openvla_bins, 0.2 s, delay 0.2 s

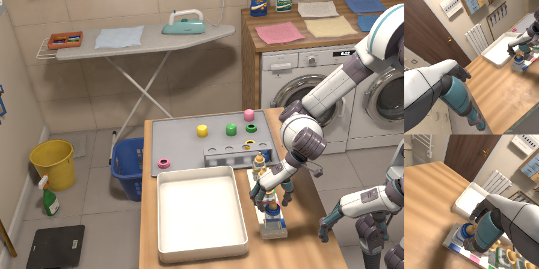R 239 234 1553, 7 80 60, -99 13 -6, 59, tips 21 18 153, 30 97 154, 6 98 154. L 380 248 1154, 6 80 60, 99 3 -14, 119, tips 21 14 152, 30 -130 154, 6 -130 154. Base. Camera 1268, -6 -80 -60

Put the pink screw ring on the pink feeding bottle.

128 120 122 128 128 128 128 128 128 128 128 128 128 128 128 128 128 128 128 128 128 128 255 128 128 128 128 128 128 128 128 128 128 128 128
